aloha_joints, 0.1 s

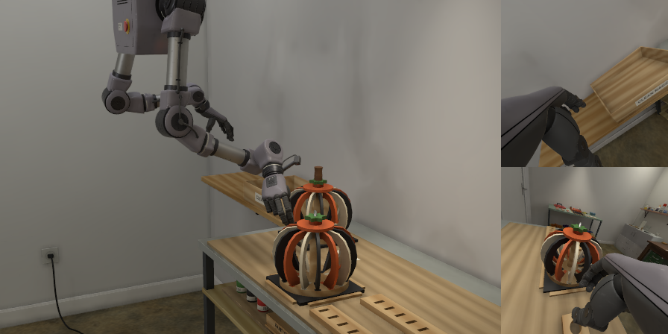R joints -15 7 81 -36 -81 143, 268 -457 149, 24 -23 -94, -58 -81 5, 36, tips 15 22 124, 23 72 125, 5 72 125, -11 40 66, -27 38 60. L joints -20 13 117 8 -59 7, 372 324 259, 0 0 -100, -100 0 0, 96, tips 15 12 123, 26 -105 124, 5 -106 125, -16 -106 122, -40 -102 103. Torso joints 789. Base. Camera -622 -2018 697, 43 88 -21, 90 -44 0
[-0.354, 0.235, 2.041, 0.145, -1.034, 0.123, 1.00, 0.015, 0.012, 0.123, 0.026, -0.105, 0.124, 0.005, -0.106, 0.125, -0.016, -0.106, 0.122, -0.040, -0.102, 0.103, -0.257, 0.118, 1.418, -0.632, -1.414, 2.498, 0.37, 0.015, 0.022, 0.124, 0.023, 0.072, 0.125, 0.005, 0.072, 0.125, -0.011, 0.040, 0.066, -0.027, 0.038, 0.060, 0.789, 0.000, 0.000, 0.000]

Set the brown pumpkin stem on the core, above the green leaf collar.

[-0.355, 0.236, 2.041, 0.148, -1.033, 0.124, 1.00, 0.015, 0.012, 0.123, 0.026, -0.105, 0.124, 0.005, -0.106, 0.125, -0.016, -0.106, 0.122, -0.040, -0.102, 0.103, -0.221, 0.027, 1.261, -0.759, -1.278, 2.608, 0.38, 0.015, 0.022, 0.124, 0.023, 0.072, 0.125, 0.005, 0.073, 0.125, -0.011, 0.040, 0.066, -0.027, 0.038, 0.060, 0.789, 0.000, 0.000, 0.000]
